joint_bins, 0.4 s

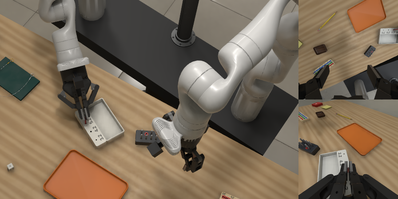R joints 17 33 -4 141 36 -47 -2, 445 -36 80, 45 66 -60, 82 -57 1, 3. L joints -20 12 -30 89 5 77 11, 457 286 278, 6 -4 -100, -38 -92 1, 85. Camera 913 451 1405, -41 -24 -88, -59 80 6

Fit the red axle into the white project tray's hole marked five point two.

129 135 130 129 125 121 134 1 128 128 128 128 128 128 128 255
